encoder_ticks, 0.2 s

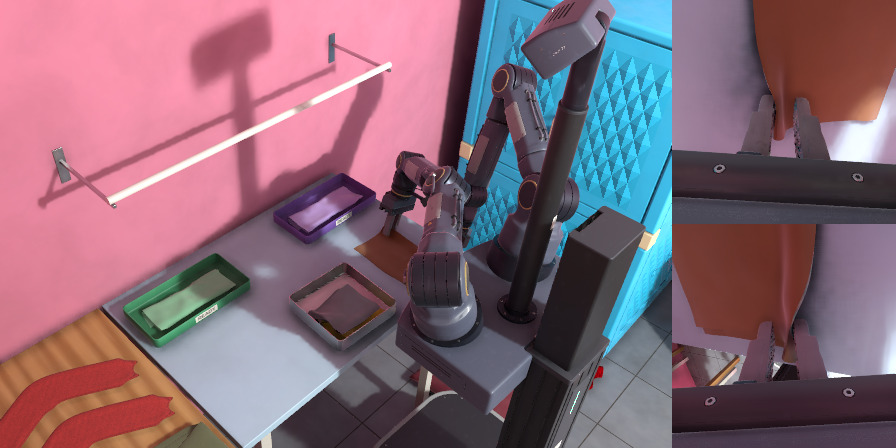R joints 27 57 4 127 -7 -3 -18, 301 -162 23, 0 41 -91, 0 -91 -41, 16. L joints -52 110 -57 28 -146 -77 38, 499 -160 23, 0 31 -95, 0 95 31, 16. Torso joints 591. Base. Camera -489 1031 1351, 55 -53 -65, -69 -73 2
2353,2699,2095,3498,1969,2014,1844,16,1461,3298,1400,2368,390,1167,2479,16,591,0,0,2048

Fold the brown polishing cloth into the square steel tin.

2351,2694,2092,3501,1969,2013,1844,16,1459,3294,1401,2372,393,1170,2483,16,591,0,0,2048
